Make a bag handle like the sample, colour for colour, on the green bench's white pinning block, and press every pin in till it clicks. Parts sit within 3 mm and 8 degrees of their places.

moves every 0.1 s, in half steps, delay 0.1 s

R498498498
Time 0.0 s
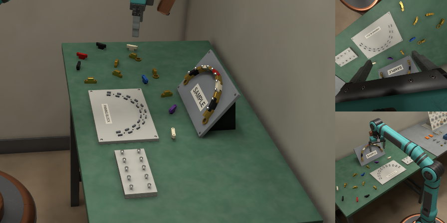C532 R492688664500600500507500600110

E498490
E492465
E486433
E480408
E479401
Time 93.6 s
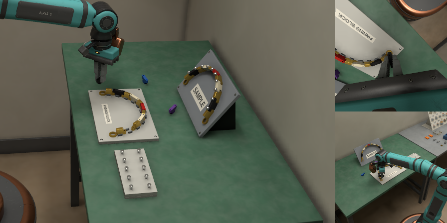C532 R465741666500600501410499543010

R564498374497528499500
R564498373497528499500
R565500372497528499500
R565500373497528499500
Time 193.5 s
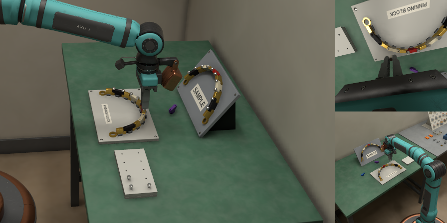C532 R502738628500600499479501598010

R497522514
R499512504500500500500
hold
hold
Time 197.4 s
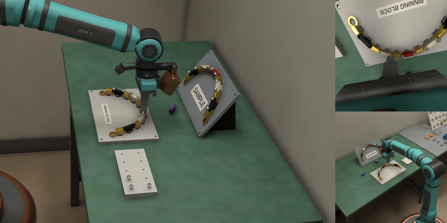C532 R502745632500600500479500598000

R498502500
R498510500
R498518500
R498522500
R498524500
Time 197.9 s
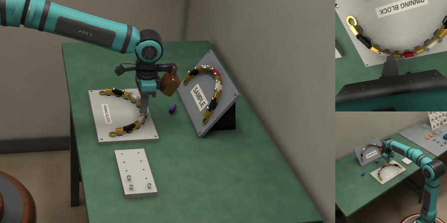C532 R502746632500600500479500598000

R498522500
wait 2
R498510500
R498500500
R498496500500500500517
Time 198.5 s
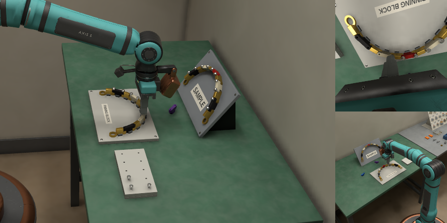C532 R502747632500600500479500598000

hold
R496496499
hold
R496500499
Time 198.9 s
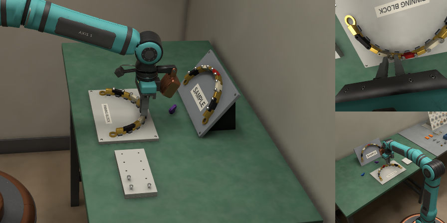C532 R502747632500600500479500598017

R498506500
R498510500
hold
hold
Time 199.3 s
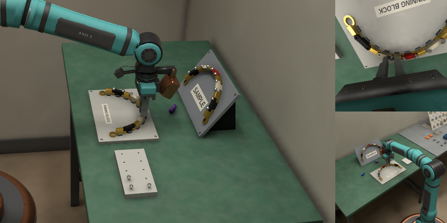C532 R502749632500600500479500598017

hold
R498498500500500500483
hold
hold
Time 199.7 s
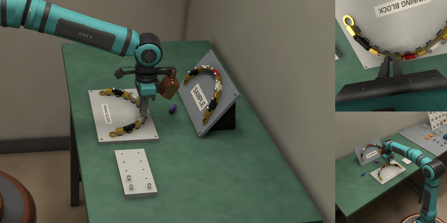C532 R502749632500600500479500598010

hold
R498496500
R498492500
R498486500
R498488500
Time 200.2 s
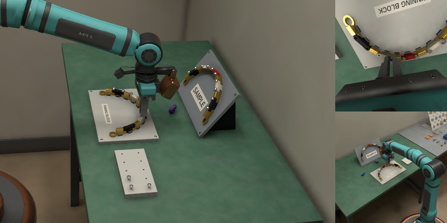C532 R502748632500600500479500598010

R498494500
hold
hold
hold
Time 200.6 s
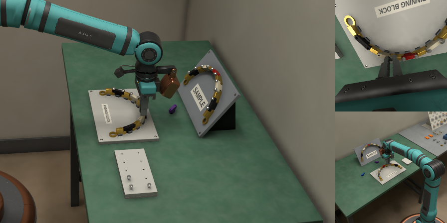C532 R502748632500600500479500598010

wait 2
R498502500
R498506500
R498506500
R498502500500500500513
hold
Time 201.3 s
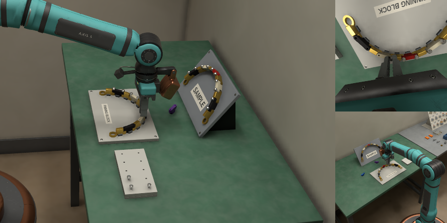C532 R502749632500600500479500598010

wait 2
R498496498
R499482496
R498466489
R495458466
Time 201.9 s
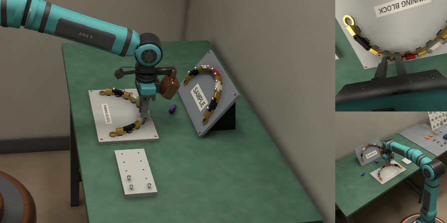C532 R502749632500600500479500598023

R492460437
R489470401
R488480379
R487490366
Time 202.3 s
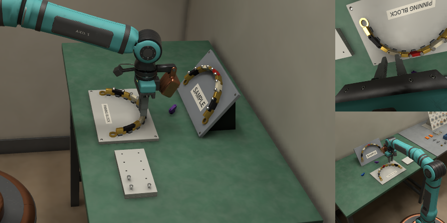C532 R501743623500600500479500598023

R486494362
R484496359
R485496357
R485498357
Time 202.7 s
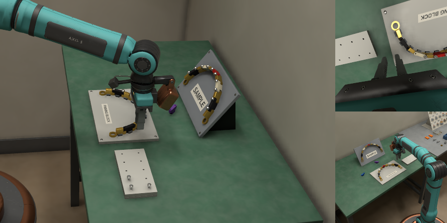C532 R499741598500600501479500598023

R485498357
R485498357
R484500359
R485504364
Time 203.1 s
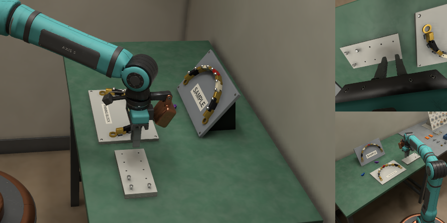C532 R497741575500600501479499598023

R485512372
R489522403
R491532439
R496532471
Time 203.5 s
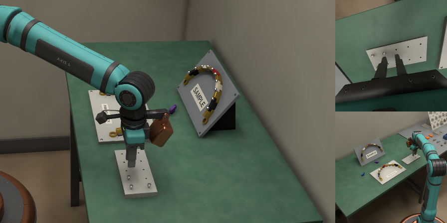C532 R495744556500600501479499598023

R498524489
hold
hold
hold
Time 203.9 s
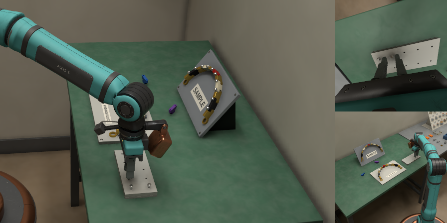C532 R495748553500600500479500598023

R498498502
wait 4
R499496504
hold
hold
hold
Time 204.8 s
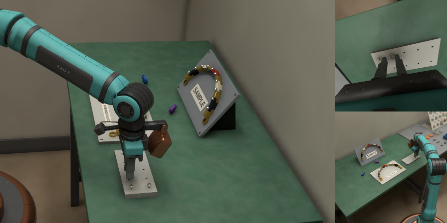C532 R495748553500600500479500598023

R498506502
R498512502
R500516502
R500514502
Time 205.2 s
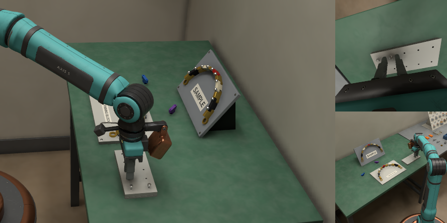C532 R495749553500600500479500598023

hold
R498504502
hold
R498498502500498500477
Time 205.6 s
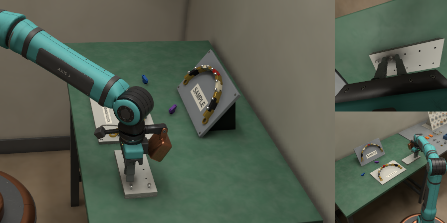C532 R495751553500600500479500598023

hold
hold
R498498502500500500500
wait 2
R500484502
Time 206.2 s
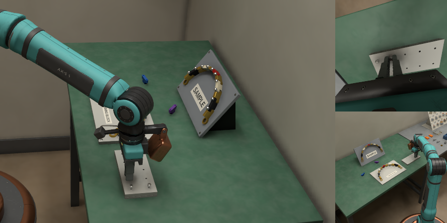C532 R495751553500600500478500598010

R499470504
R499446512
R499432524
R501432558
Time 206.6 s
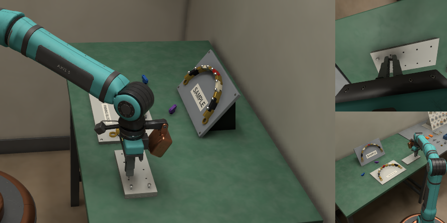C532 R495746554500600500478500598010

R503444593
R507462623
R508476635
R507488639
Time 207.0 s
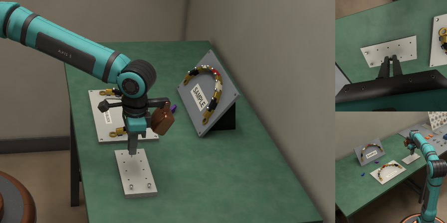C532 R496737572500600499478501598010

R507496639
R507498641
R507498641
R507498641
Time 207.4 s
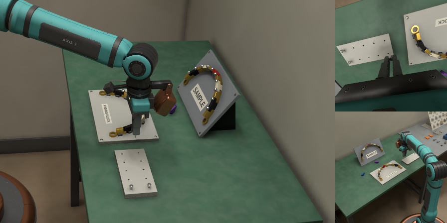C532 R497737594500600499478501598010

R507500639
R506502635
R506508625
R503520593
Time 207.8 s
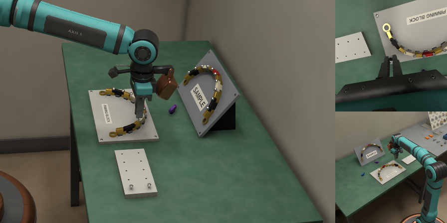C532 R499737616500600499478501598010

R503530560
R500530529
R499522512
hold
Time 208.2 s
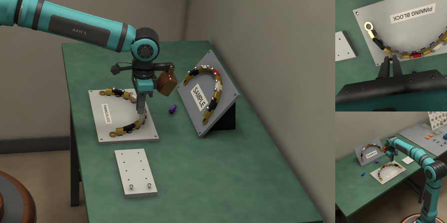C532 R499742624500600500478500598010

R498504500
hold
hold
hold
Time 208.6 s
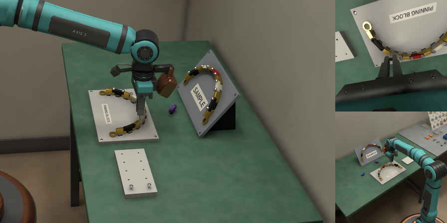C532 R499743624500600500478500598010

hold
hold
hold
R498498498
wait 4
R498502500
R498506498
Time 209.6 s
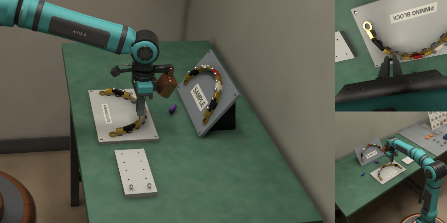C532 R499743624500600500478500598010

R498512500
R498514500
R498518502
R498516500
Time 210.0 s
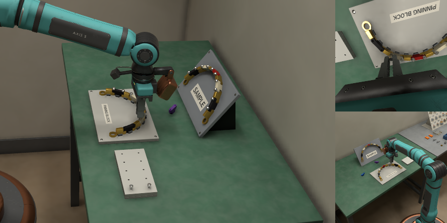C532 R499745624500600500478500598010

R498512500
hold
hold
hold
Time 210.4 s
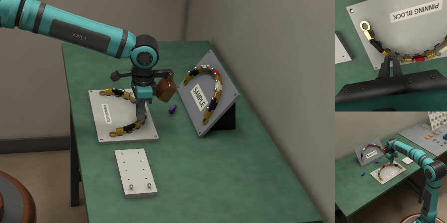C532 R499747624500600500478500598010

hold
R498500500500502500510
R498500500500502500508
hold
hold
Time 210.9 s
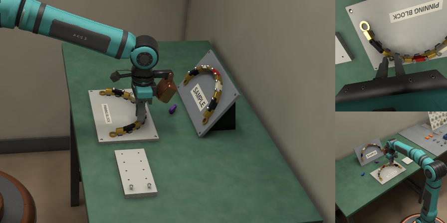C532 R499747624500600500479500598018

R498492500
R498484500
R498480502
hold
R498490500
